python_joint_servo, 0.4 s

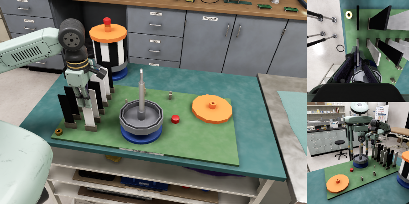R joints -66 107 60 119 59 106 21, 579 9 154, 0 0 -100, 99 12 0, 3. Torso joints 603. Base. Camera 43 -368 693, 73 19 -65, 27 -96 3
arm.servo_j([-1.148, 1.873, 1.050, 2.075, 1.036, 1.849, 0.368])
arm.gripper.move(0.003)
torso.move(0.603)
base.move(0.000, 0.000, 0.000)

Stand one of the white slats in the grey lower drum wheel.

arm.servo_j([-1.141, 1.900, 1.019, 2.034, 1.005, 1.877, 0.376])
arm.gripper.move(0.000)
